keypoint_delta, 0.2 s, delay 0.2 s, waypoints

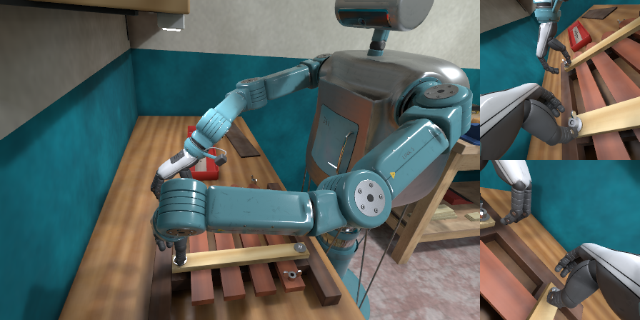R -142 434 567, 0 100 0, -96 0 -29, 39, tips 10 18 125, 22 73 125, 4 73 125. L -108 434 385, 1 100 0, 58 0 -82, 37, tips 22 -20 125, 21 -73 125, 4 -72 125. Base. Camera 520, 4 47 88, 100 -8 0

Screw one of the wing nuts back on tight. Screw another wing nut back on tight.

R492500493487500496510500503t507503499i500500500m500500500 L492500506501500494496501501t491500499i500500500m500501500 B500500500
